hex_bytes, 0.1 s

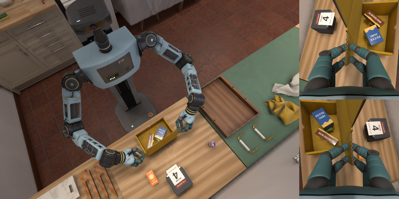R -129 923 57, 60 79 7, 38 -21 -90, 0, tips 18 -7 131, 19 8 131, -19 8 131, -19 -7 131. L 116 922 214, -32 79 -52, -66 21 72, 0, tips 19 7 131, 19 -8 131, -19 -7 131, -19 7 130. Base. Camera 1104, -8 91 41, 100 8 0

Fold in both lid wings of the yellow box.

7FD7F17FF7ED7ED844FFF8008008008008008008008008008008008008008097FE8147EE7BCFFF800800800800800800800800800800800800800800800
